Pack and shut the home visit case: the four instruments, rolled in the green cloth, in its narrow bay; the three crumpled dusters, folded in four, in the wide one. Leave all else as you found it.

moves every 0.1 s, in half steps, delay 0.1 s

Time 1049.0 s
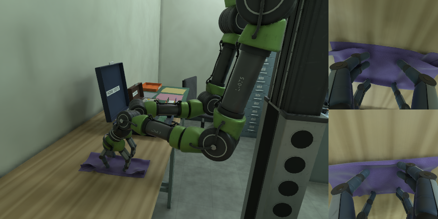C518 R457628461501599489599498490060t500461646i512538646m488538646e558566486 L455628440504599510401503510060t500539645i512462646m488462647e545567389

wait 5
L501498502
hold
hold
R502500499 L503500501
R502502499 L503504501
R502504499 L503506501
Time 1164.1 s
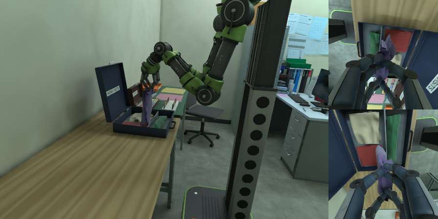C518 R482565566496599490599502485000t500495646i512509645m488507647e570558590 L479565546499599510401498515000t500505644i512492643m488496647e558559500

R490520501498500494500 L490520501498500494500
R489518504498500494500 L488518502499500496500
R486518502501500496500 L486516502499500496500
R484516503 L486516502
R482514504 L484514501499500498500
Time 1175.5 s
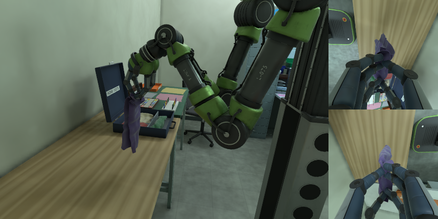C518 R478548456476597493596522485000t500495646i512508645m488507647e567557477 L475547436479597513404477515000t500505644i512492643m488496647e555558391

hold
hold
hold
hold
hold
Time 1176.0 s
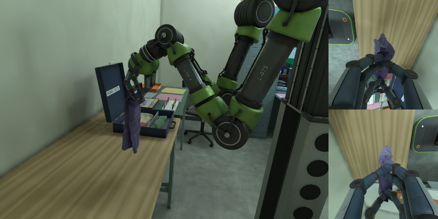C518 R478547455476597493596523485000t500495646i512508645m488507647e567557477 L475547435479597513404477515000t500505644i512492643m488496647e555558391

hold
hold
hold
hold
hold
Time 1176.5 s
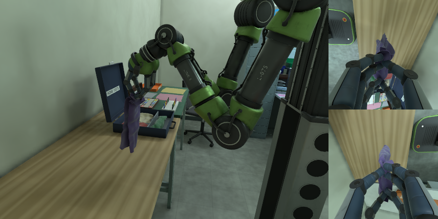C518 R478547455476597493596523485000t500495646i512508645m488507647e567557477 L475547435479597513404477515000t500505644i512492643m488496647e555558391

hold
hold
hold
hold
hold
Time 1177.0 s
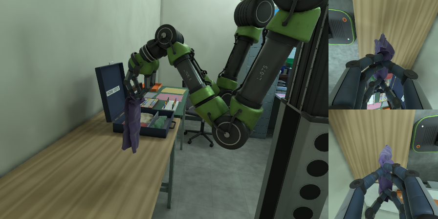C518 R478547455476597493596523485000t500495646i512508645m488507647e567557477 L475547435479597513404477515000t500505644i512492643m488496647e555558391

hold
R508502499 L508502499
R516508499 L516508497
R530516497499500498500 L530516497499500498500
R542524495499500496500 L544524494499500496500
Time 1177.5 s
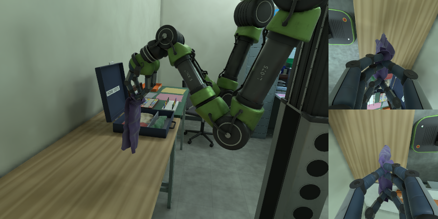C518 R479548455476597493596523485000t500495646i512508645m488507647e568558477 L476548435479597513404477515000t500505644i512492643m488496647e555558391

R556532493500500494500 L556532493500500494500
R565538492500500494500 L565538492500500494500
R571540492500500494500 L570542490500500494500
R573542492500500494500 L572542490498500494500
R573540492499500492500 L572540490498500492500
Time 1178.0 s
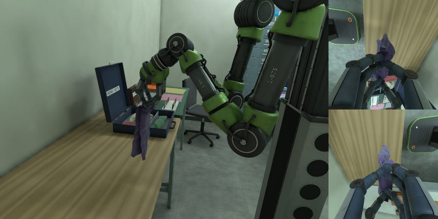C518 R491555454480598493597519485000t500496645i512508645m488506647e578560480 L488555433483598513403481515000t500505644i512492643m488496647e565561385

R571538492499500492500 L570538490498500492500
R571534492498500492500 L570534490499500492500
R568530491498500492500 L568530489499500492500
R568526491499500492500 L568526489499500492500
R568526491499500492500 L568524489498500492500
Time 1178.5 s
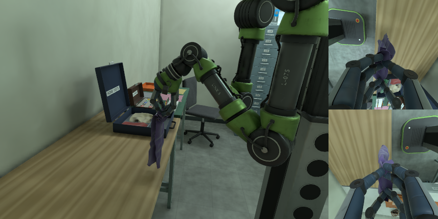C518 R505563452485598492598514485000t500496645i512508645m488506647e591562485 L502562431488599512402486515000t500505644i512492643m488496647e576562376

R564526490499498492500 L566526490498500492500
R560530491 L560528489498500492500
R550534492498500494500 L552534492
R542538495 L542538493501500496500
R532544496501500496500 L534544495501500496500
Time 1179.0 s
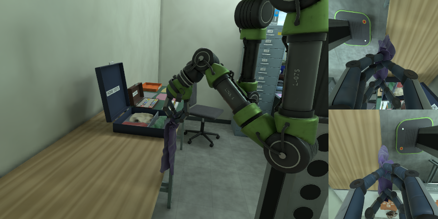C518 R517569450489599491598509485000t500496645i512508645m488506647e600561491 L514568430492599511402491515000t500505644i512492643m488496647e584561368

R526546496 L526548496
R520550498 L520550496
R516554499 L513552496
R510556499 L510554497501500502500
R506558500499500503500 L506556498
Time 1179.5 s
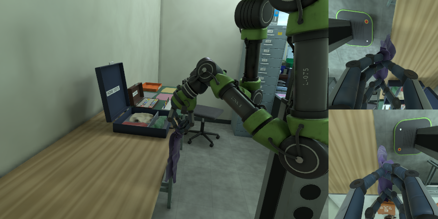C518 R521578449491599492599508485000t500496645i512508645m488506647e607560497 L518578429494599511401493515000t500505644i512492643m488496647e590559360

R502558499 L502558499499500504500
R501558502499500504500 L500560500499500504500
R496556501 L498558501
R492554502501500504500 L494554500501500504500
R489550504501500504500 L490550501501500504500
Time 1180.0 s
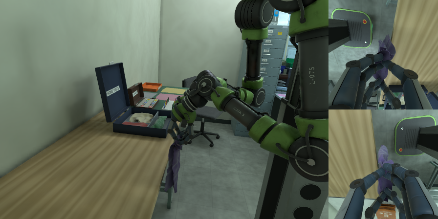C518 R521590449489599491598509485000t500496645i512508645m488506647e612559500 L518590429492599511402491515000t500505644i512492643m488496647e593557356

R484546503502500506500 L484546501502500506500
R482544504 L482544504
R480542504499500504500 L480542502501500504500
R477540505499500504500 L476538503501500504500
R474534504 L472534505
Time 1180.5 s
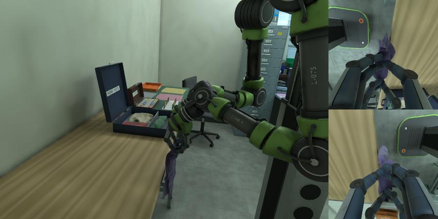C518 R518600450487599492598512485000t500496645i512508645m488506647e613558501 L515600429490599512402488515000t500505644i512492643m488496647e594557355

R468528506501500502500 L468528504
R464522505 L464524505500500500500
R460518506501500497500 L459518504499500498500
R456516508501500496500 L456514508499500496500
R454514508 L456514506
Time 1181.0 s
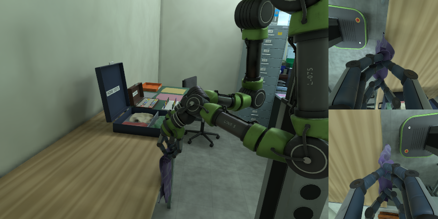C518 R511605451486599492598512485000t500496645i512508645m488506647e610559497 L508605430490599512402488515000t500505644i512492643m488496647e592558360

R456512508499500496500 L458512507499500496500
R470508505 L470508503
hold
hold
hold
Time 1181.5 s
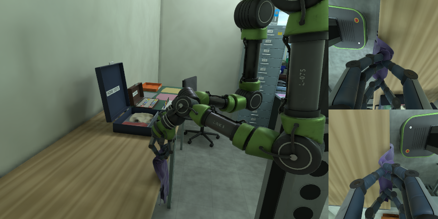C518 R504607452489599491598510485000t500496645i512508645m488506647e604561492 L501607432492599511402490515000t500505644i512492643m488496647e588560366

R503498501
hold
hold
R486504502499500498500 L486504502
R470508505 L470506505499500498500
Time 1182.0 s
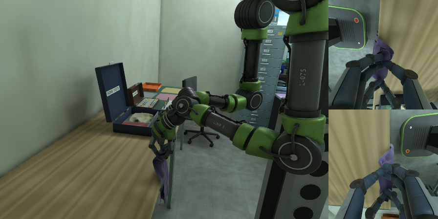C518 R504607452488599491598510485000t500496645i512508645m488506647e604561492 L501607432492599511402490515000t500505644i512492643m488496647e588560366

R456510508499500496500 L456510508499500496500
R449510510 L448508508
R446508509501500496500 L446510507499500496500
R444508509 L444508507
R444506509501500497500 L444506507499500498500
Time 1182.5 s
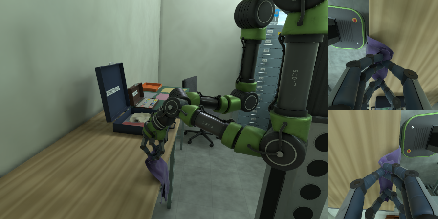C518 R494610453491599491599507485000t500496645i512508645m488506647e598561489 L491609433494599511401493515000t500505644i512492643m488496647e582561372

R442506510499500498500 L444506507499500498500
R442506510499500498500 L444506507499500496500
R442508510499500496500 L442508508
R442508510 L442508510499500496500
R442506510 L442506510
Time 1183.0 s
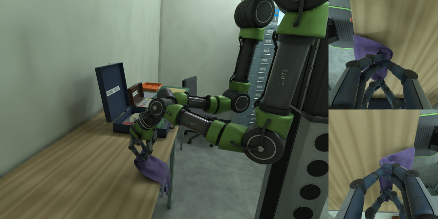C518 R482611455494599491599505485000t500496645i512508645m488506647e587561485 L480611435497599510401495515000t500505644i512492643m488496647e573561379

R442504510501500497500 L442504508499500498500
R444504509 L442504508501500497500
R444502509499500498500 L442502508
R442502510499500498500 L442502508499500498500
R440500511 L442500510
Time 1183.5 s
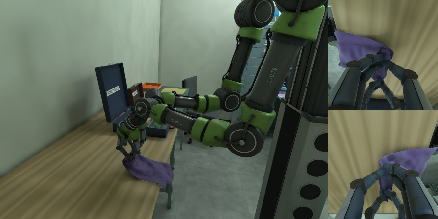C518 R471613457496599490599503485000t500496645i512508645m488506647e575560482 L468613437499599511401497515000t500505644i512492643m488496647e562560385

R442500510 L442500508
R442502510499500498500 L442500508499500498500
R444502509 L444500507
R442500510 L444500509
R442500510 L444500507
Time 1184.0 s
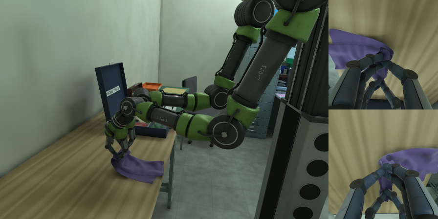C518 R458613459497599490599501485000t500496645i512508645m488506647e563557480 L456613439500599510401499515000t500505644i512492643m488496647e551557390

R442498510501500497500 L442500508500500500500
R442498510 L444498507499500498500
R445496511 L444498509
R449496510 L448496508
R452492509 L450492508
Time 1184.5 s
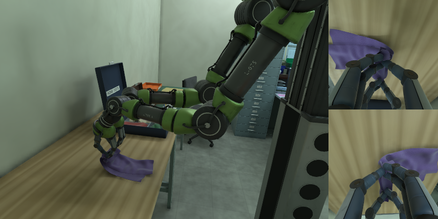C518 R445613461499600490599500485000t500496645i512508645m488506647e549550479 L442613441502600510401500515000t500505644i512492643m488496647e537552396

R454490508 L454490506
R454488508 L454488506
R454488508 L456488506
R454488508 L456488506
R456488508 L456486506
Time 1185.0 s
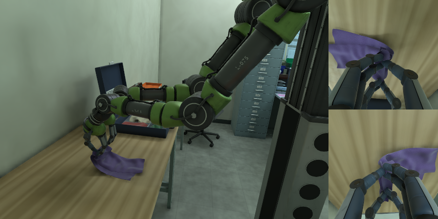C518 R437612463499600490599500485000t500496645i512508645m488506647e541546478 L434612442502600510401500515000t500505644i512492643m488496647e530547398

R458486507 L456486508
R460484506 L458484507
R464482505 L462482506501500502500
R466480506499500504500 L466480505
R470478505 L471478503501500504500
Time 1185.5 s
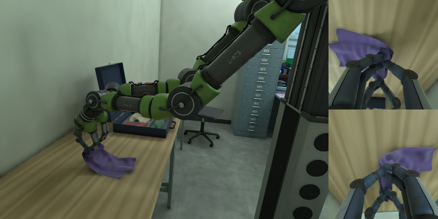C518 R428610464499600490599500485000t500496645i512508645m488506647e532539478 L425609444501600510401500515000t500505644i512492643m488496647e521541401

R473478507 L474476504
R477478505501500504500 L478478503502500506500
R478480505 L478480503
R486484502501500504500 L486486502
R490486501 L490488501499500503500
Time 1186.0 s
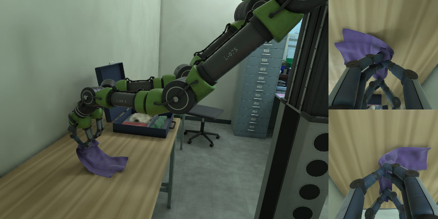C518 R422606465496599490599502485000t500496645i512508645m488506647e527534478 L419606445499599511401497515000t500505644i512492643m488496647e517537402

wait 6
R504498501 L504498499
hold
hold
hold
R503500501 L502500499
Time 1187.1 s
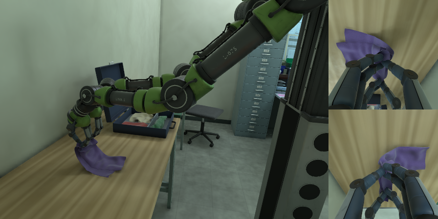C518 R421605465495599490599503485000t500496645i512508645m488506647e526534478 L418605445498599510401496515000t500505644i512492643m488496647e516536403

R501504502501500502500 L500504500501500502500
R499512503501500504500 L498512501501500504500
R494520502502500506500 L496520501502500506500
R492528502502500508500 L492528501500500506500
R490532503501500508500 L490532501501500508500
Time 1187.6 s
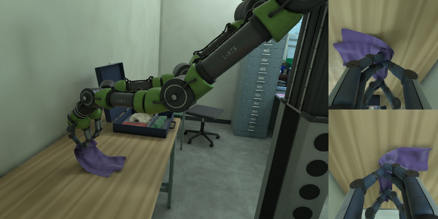C518 R420607465493599491599505485000t500496645i512508645m488506647e526533478 L417607445496599511401495515000t500505644i512492643m488496647e516536403

R490536503501500508500 L490536501501500508500
R490536503501500510500 L492538501501500510500
R492536502503500510500 L492536501501500510500
R494534502503500510500 L494534500503500510500
R494528502502502508500 L496534499502500508500
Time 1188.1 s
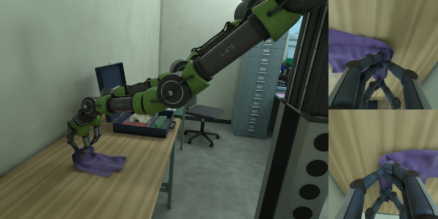C518 R417615466487599492598511485000t500496645i512508645m488506647e522529478 L414615445490599511402489514000t500505644i512492643m488496647e513533404

R500522500500500506500e443422493 L496532499502500508500
Re455434496
R510502499 L502510499
R511498501e492486501
hold
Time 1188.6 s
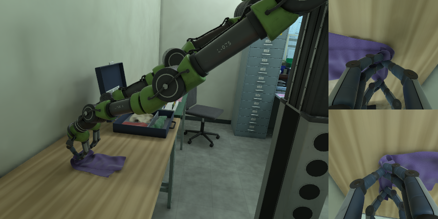C518 R416619466484598492598514485000t500496645i512508645m488506647e513517476 L413620446487598513402485514000t500505644i512492643m488496647e509529406

hold
hold
Rt500526483i500482491m500478488 Lt500476484i500513494m500522487
Rt500511492i500493496m500491494 Lt500491493i500503498m500507494
Rt500492499i500506501m500506499 Lt500510500i500491502m500490499
Rt500485501i500510502m500512500 Lt500517501i500487503m500484500
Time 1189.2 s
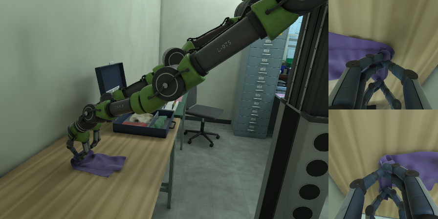C518 R416619466484598492598514485000t500495645i512508645m488506647e513517476 L413620446487598513402485514000t500506644i512492643m488495647e509528406

Rt500484501i500512502m500513500 Lt500519503i500486504m500482501
Rt500489501i500508501m500510501 Lt500513502i500491502m500488501
Rt500496500i500503500m500504500 Lt500504501i500497501m500495500
L506496498
Rt500501500 Lt500498500i500501500m500501500
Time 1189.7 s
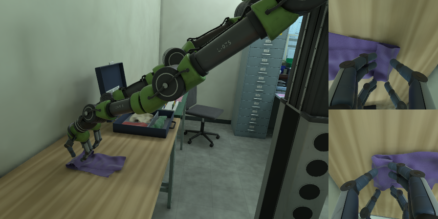C518 R416619466484598492598514485021t500480645i512518646m488519646e513517476 L413620446487598513402485514027t500523646i512478647m488478647e509529406

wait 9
L508494498
hold
L508494498
hold
hold
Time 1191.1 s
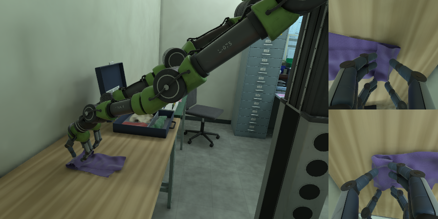C518 R416619466484598492598514485020t500481645i512518646m488519646e513517476 L413620446487598512402485514026t500522646i512479647m488479647e510530405

hold
R505492503e522536503 L506492498
R509488501e546568506 L507488496
R515480500501500502500e563586507 L509480495499502503500
R520472496499500504500e567580506 L512474492
